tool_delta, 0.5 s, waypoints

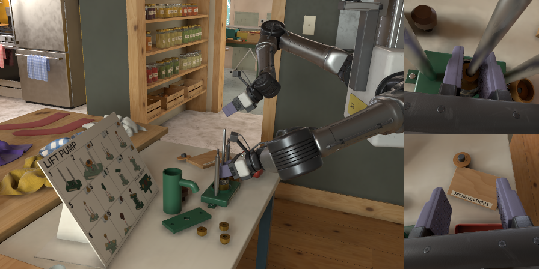R 117 404 1435, -73 62 29, 37 0 93, 57. L 80 536 1164, -83 45 34, 38 0 93, 22. Base. Camera 617, 1 33 94, 100 -3 0

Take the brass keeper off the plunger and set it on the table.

L527500486500500500479 B500500500
